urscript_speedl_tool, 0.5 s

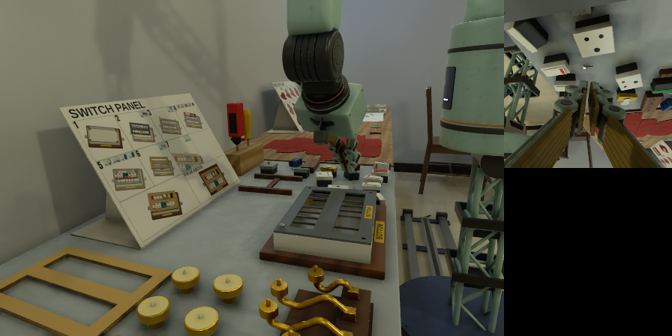R 230 219 807, 36 73 58, -78 -10 61, 4. Base. Camera 304, -1 26 96, 100 5 0

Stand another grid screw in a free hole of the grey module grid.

speedl(in_tool([-0.006, 0.003, 0.016, 0.25, 0.31, -0.44]), a=5)
rq_move(240)
set_base([0.000, 0.000, 0.000])
